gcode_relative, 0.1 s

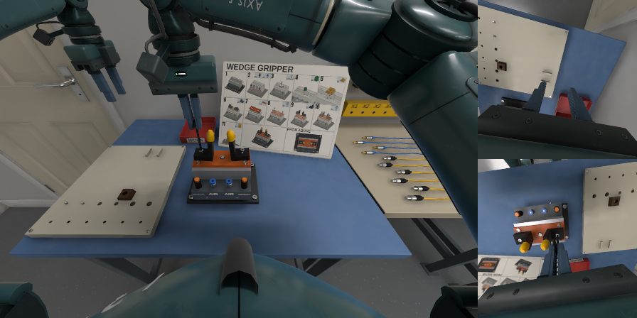R 418 95 1068, 6 1 -100, -11 99 0, 4. L 581 359 1069, 0 0 -100, 100 1 0, 43. Base. Head 0 43. Camera 112 0 1245, 73 0 -68, 0 -100 0

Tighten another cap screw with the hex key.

T1 G91 G1 X-0.2 Y1.8 Z0.0 A0.0 B-0.1 C-12.1 S0.0
